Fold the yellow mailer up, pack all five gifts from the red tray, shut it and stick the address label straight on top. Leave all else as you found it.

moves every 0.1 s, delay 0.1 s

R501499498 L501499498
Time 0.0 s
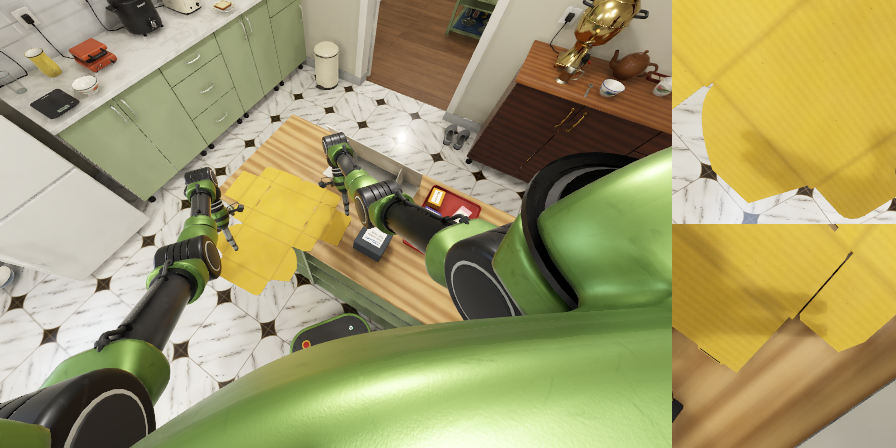C563 R499715388500600500466500594126t500425646i512574647m488574647e521629328 L395716351500600500534500406126t500575645i512426647m488426647e417629291 E481564

B500502499
B500506496
B500512491
B500518486
B500524482
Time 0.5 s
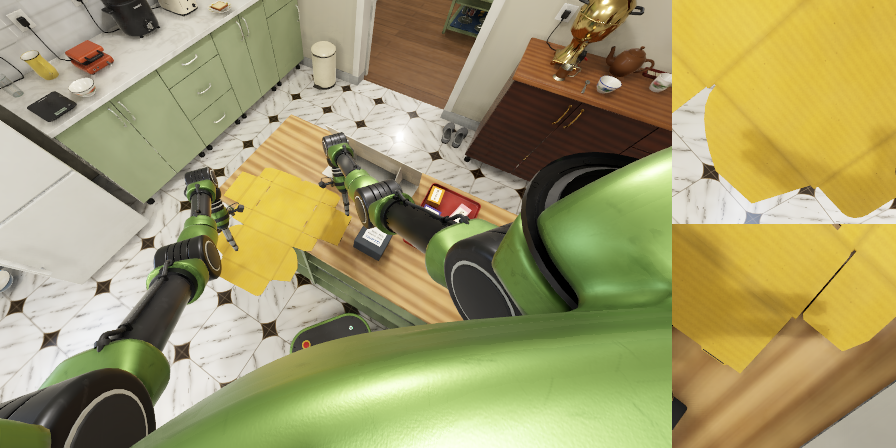C563 R499716388500600500466500594126t500425646i512574647m488574647e520629328 L395715351500600500534500406126t500575645i512426647m488426647e416629290 E481564

B499530478
B499536474
B500541470
R499498498 B501545466
B501550463
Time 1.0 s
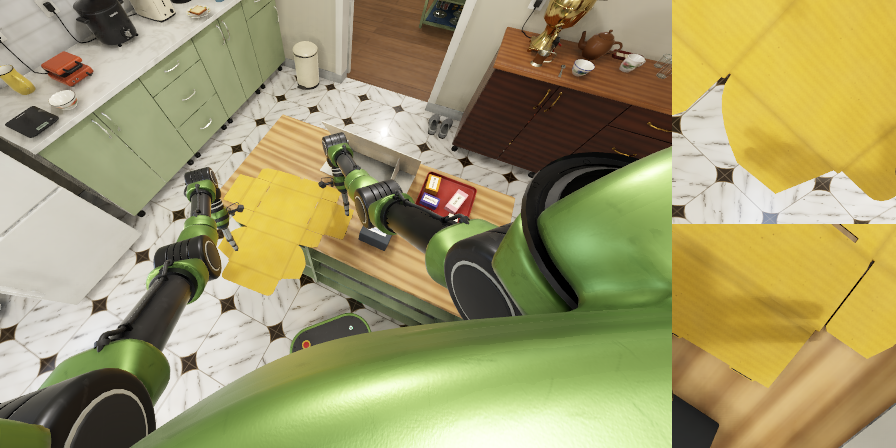C563 R499715388500600500466500594126t500425646i512574647m488574647e521629329 L395715351500600500534500406126t500575645i512426647m488426647e418629291 E481564

L499499499 B500554460
B500557457
B501560455
B501563453
B501565452
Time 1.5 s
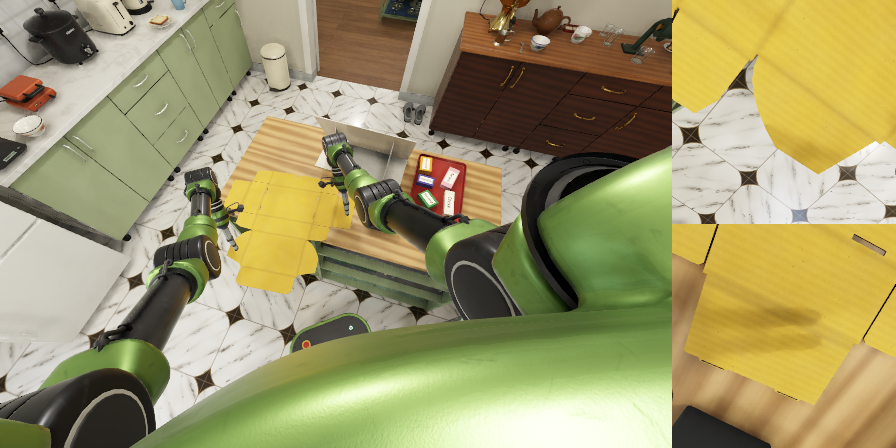C563 R499715388500600500466500594126t500425646i512574647m488574647e522629330 L395715351500600500534500406126t500575645i512426647m488426647e418629291 E481564

B501567451
B501568450
B502568449
B502568449
B501568449
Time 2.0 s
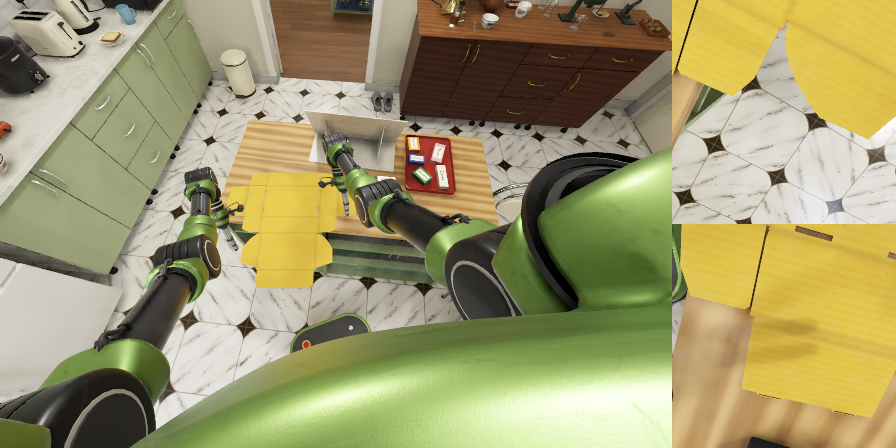C563 R499715389500600500466500594126t500425646i512574647m488574647e522629331 L395715351500600500534500406126t500575645i512426647m488426647e419629291 E481564

B501566450
B501564452
B501562454
B501560456
B501557458
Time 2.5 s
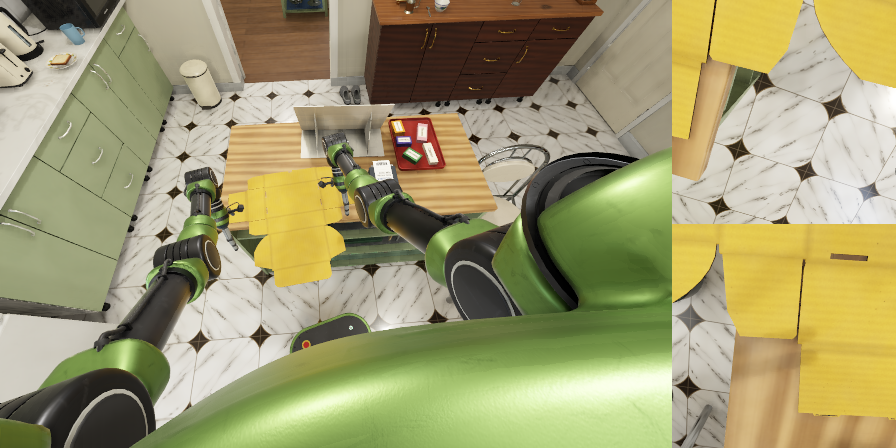C563 R499715389500600500466500594126t500425646i512574647m488574647e522629330 L395716351500600500534500406126t500575645i512426647m488426647e419629291 E481564

B500553460
B500549464
B500544467
B500539471
B500534475
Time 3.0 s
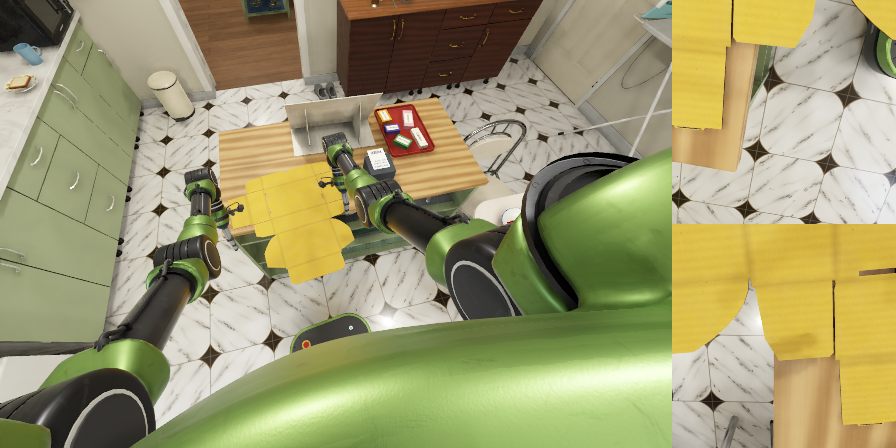C563 R499715389500600500466500594126t500425646i512574647m488574647e522629330 L396716351500600500534500406126t500575645i512426647m488426647e419629291 E481564

B500529479
B500523482
B500517487
B500511492
hold
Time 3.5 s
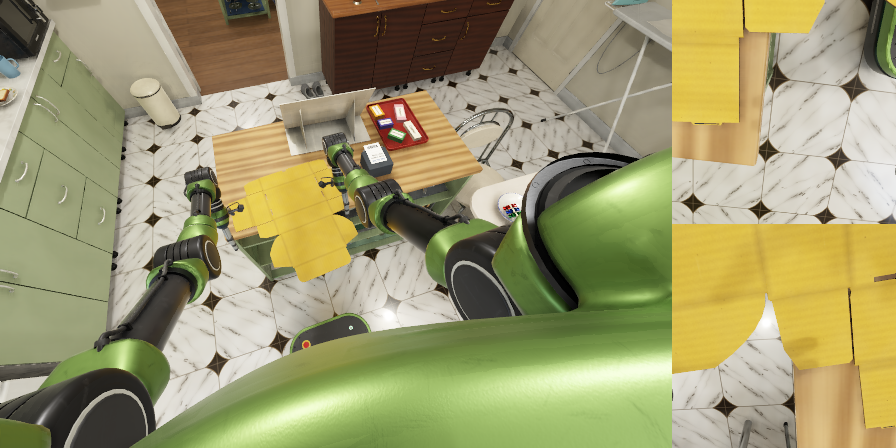C563 R499715388500600500466500594126t500425646i512574647m488574647e522629329 L396716351500600500534500406126t500575645i512426647m488426647e418629291 E481564

hold
hold
hold
hold
hold
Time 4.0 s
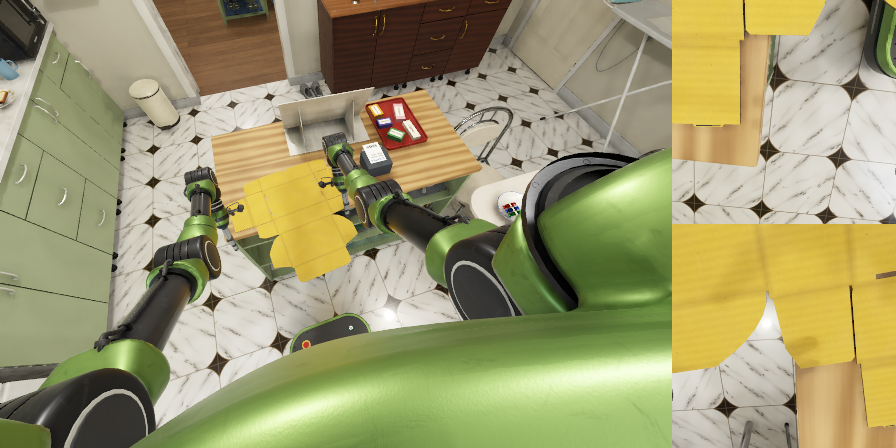C563 R499715388500600500466500594126t500425646i512574647m488574647e520629328 L395715351500600500534500406126t500575645i512426647m488426647e416629290 E481564

R503494508507510501500t500502500i500498500m500498500 L492495503506490503500t500497500i500503500m500503500
R507488517513521503500t500511500i500489500m500489500 L485489508511480506500t500489500i500511500m500511500
R512482522517529504500t500512500i500488500m500488500 L479482510515471508500t500488500i500512500m500512500
R514477522518533505500t500511500i500489500m500489500 L478477510517468508500t500489500i500511500m500511500
R516473520517534506500t500510499i500490499m500490499 L477473507517466506500t500489500i500511500m500511500
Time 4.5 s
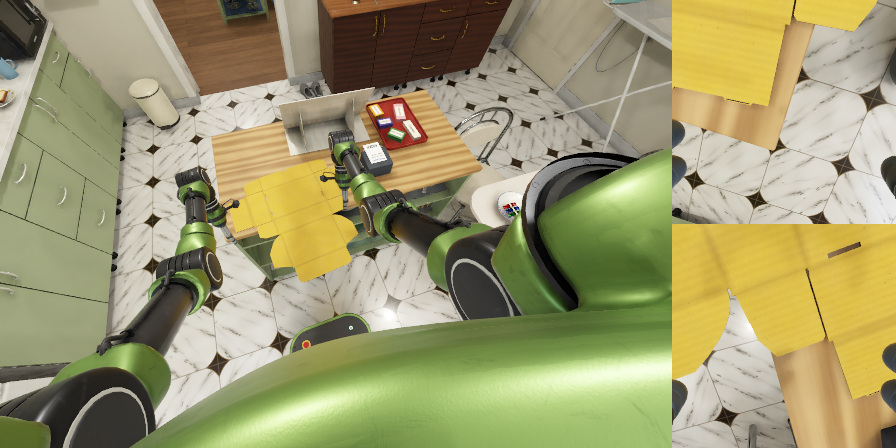C563 R501712394499599513487487598110t500435646i512563647m488563647e525634324 L390712354493599510553513416110t500565646i512437647m488437647e417634285 E481564

R517469517516535507500t500511500i500489500m500489500 L478470504517466504500t500489500i500511500m500511500
R517465512514535508500t500511500i500489500m500489500 L480466500517465502500t500489500i500511500m500511500
R518462507513535510500t500512500i500488500m500488500 L482462496517465501500t500489500i500511500m500511500
R519459501512535511500t500511500i500489500m500489500 L486458490517465499500t500489500i500511500m500511500
R520456495511535513500t500511500i500489500m500489500 L490455485516465497500t500489500i500511500m500511500
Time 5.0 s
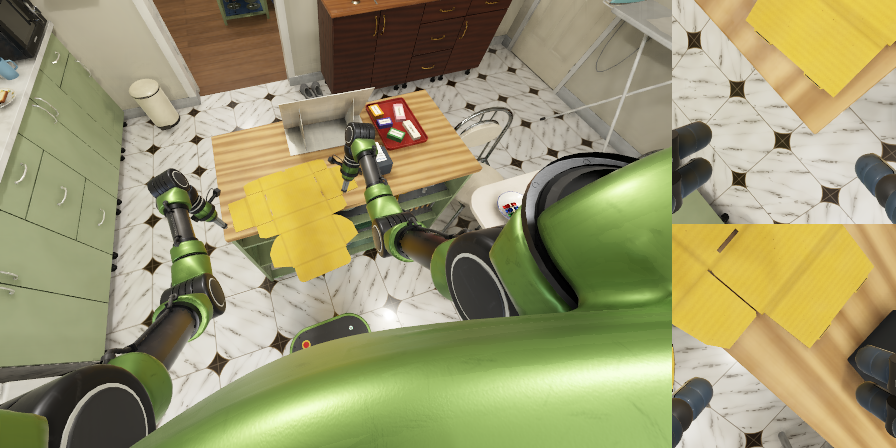C563 R508699401500594534537469588079t500451646i512547647m488547647e532642314 L382699356478594526584532455080t500549646i512452647m488452647e418642273 E481564

R519452488509535515500t500511500i500488500m500488500 L494451480516466494500t500489500i500512500m500512500
R518448481508534516500t500512500i500488500m500488500 L498448475516466492500t500488500i500512500m500512500
R517445474506533518500t500512500i500488500m500488500 L503445470516467490500t500488500i500512500m500512500
R515442467505532520500t500512500i500488500m500488500 L509443466516467488500t500488500i500512500m500512500
R513440459504531522500t500503500i500499500m500499500 L516440462516469485500t500494500i500504500m500504500
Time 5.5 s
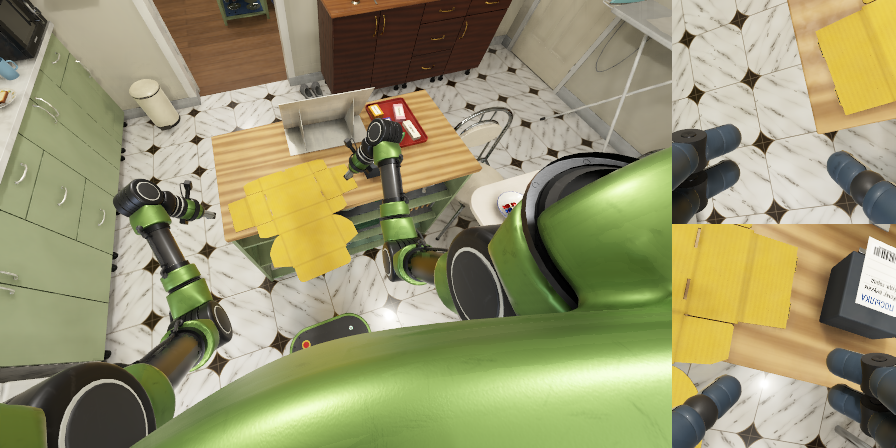C563 R515679396500590544579473556046t500468646i512531647m488531647e539650300 L380679347472590534596527506046t500532646i512469647m488469647e421650258 E481564

R510438452502530523500t500510497i500492498m500492498 L523437458516471483500t500490497i500508498m500508498
R507437446501527523500t500504500i500496500m500496500 L529437455516474482500t500496500i500504500m500504500
R504438443500524523500t500505500i500495500m500495500 L534438454515477481500t500491497i500507498m500507498
R500440439499520523500t500500501i500499501m500499501 L538440453514480481500t500481493i500515496m500515496
R497445441498516522500t500513496i500490497m500490497 L539445456512483482500t500498500i500502500m500502500
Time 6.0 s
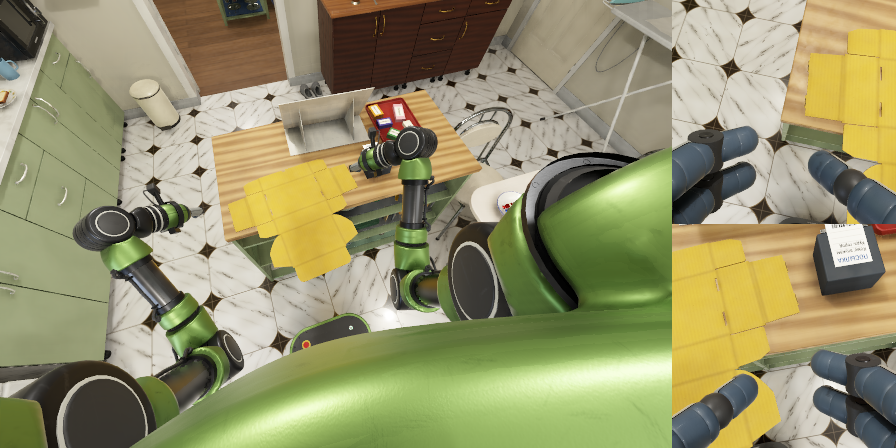C563 R518654377490587548598500520030t500476645i512524647m488524647e542655284 L390654331478587544589499546026t500521644i512478646m488478646e428655243 E481564

R497461456498511516500t500501500i500498500m500498500 L529461468508489487500t500490497i500509498m500509498
R498479475t500509497i500492498m500492498 L517479482t500511505i500494503m500494503
Rt500494502i500503501m500503501 Lt500508503
R499498498500500501500
Rt500494502
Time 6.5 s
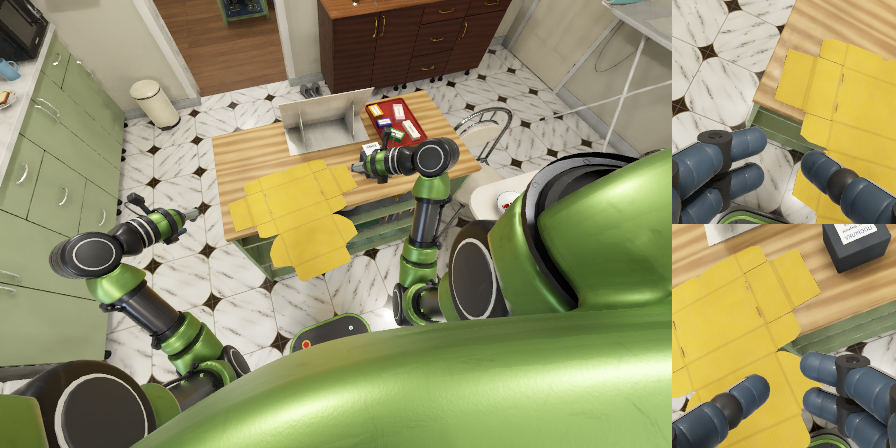C563 R517642364481585549598518507020t500482644i512518646m488518646e543656275 L399642322484585550581483556022t500520645i512480646m488480646e433656236 E481564

Ri500502501m500502501
hold
hold
R501499497 L501499497
R502499497 L501499497
